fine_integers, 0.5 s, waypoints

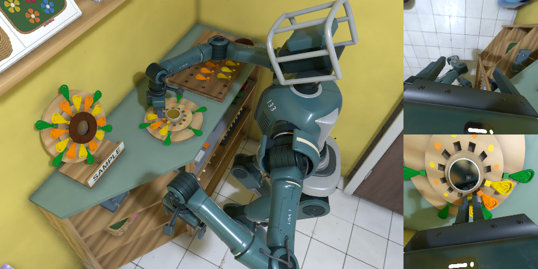R 537 -22 847, 1 1 -100, -34 94 1, 10. L 309 445 935, 0 -1 -100, 91 -40 0, 110. Base. Camera 192 827 1840, 12 -61 -78, -97 -23 3
53725,-2238,84733,-5442,30871,153,972,30917,44475,93487,26253,17106,-88,11000,0,0,0

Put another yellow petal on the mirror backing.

53731,-2258,84091,-5442,30869,164,2472,30929,44474,93481,26255,17105,-91,11000,-7,2,0
